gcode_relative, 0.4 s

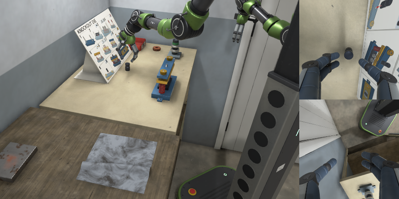R 446 -300 167, 0 0 -100, -50 87 0, 60, tips 0 -39 145, 12 38 146, -12 38 146. L 655 309 74, 0 0 -100, 74 68 0, 45, tips 0 32 145, 12 -31 146, -12 -31 147. Base. Camera -510 874 671, 70 -44 -56, -50 -86 4

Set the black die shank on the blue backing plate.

T1 G91 G1 X0.0 Y0.0 Z0.0 A0.0 B0.0 C0.0 S60.0
T2 G91 G1 X-0.9 Y1.9 Z-20.0 A-0.1 B-0.2 C0.0 S37.1
T2 M100 (thumb) 0.0 -5.3 -0.6
T2 M100 (index) 0.0 4.1 0.1
T2 M100 (middle) 0.0 5.1 -0.6
